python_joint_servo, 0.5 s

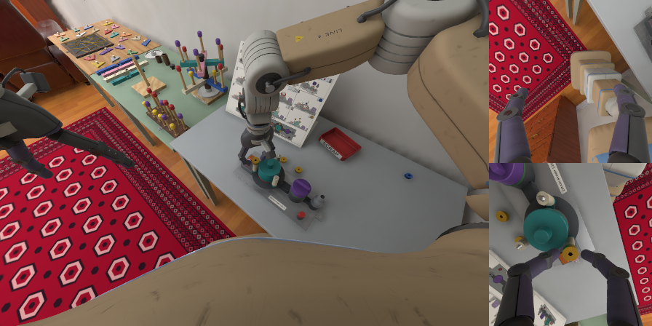R joints 104 3 -111 93 -71 13 78, 357 -111 121, 1 0 -100, -20 98 0, 31, tips 0 -24 146, 0 23 147. L joints 151 39 -122 130 -67 41 -93, 269 239 310, 0 0 -100, 0 -100 0, 126, tips 0 75 146, 0 -74 147. Torso joints 569. Base. Camera 68 -39 567, 53 -6 -84, -15 -99 -2
right.servo_j([1.822, 0.054, -1.932, 1.625, -1.232, 0.227, 1.361])
right.gripper.move(0.031)
right.move_thumb(0.000, -0.024, 0.146)
right.move_index(0.000, 0.023, 0.147)
left.servo_j([2.634, 0.680, -2.124, 2.272, -1.172, 0.718, -1.630])
left.gripper.move(0.126)
left.move_thumb(0.000, 0.075, 0.146)
left.move_index(0.000, -0.074, 0.147)
torso.move(0.569)
base.move(0.000, 0.000, 0.000)

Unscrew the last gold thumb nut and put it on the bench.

right.servo_j([1.801, 0.059, -1.902, 1.619, -1.265, 0.205, 2.493])
right.move_index(0.000, 0.024, 0.147)
left.servo_j([2.638, 0.679, -2.124, 2.269, -1.175, 0.722, -1.633])
torso.move(0.568)
